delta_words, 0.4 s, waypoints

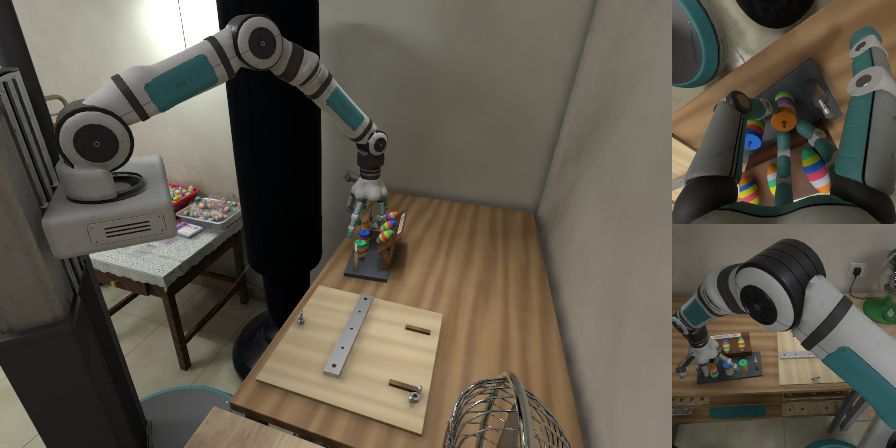R 101 532 1030, 0 100 0, 97 0 -25, 34, tips 0 -25 146, 99 -32 140, 14 20 146, -15 20 146, -100 -33 139. Camera 612, 0 46 89, 100 -1 0

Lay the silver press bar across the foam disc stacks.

R left 2 up 44 near 12 cw 1 open 14t500492500i512496491m506507500r496507500l488496491
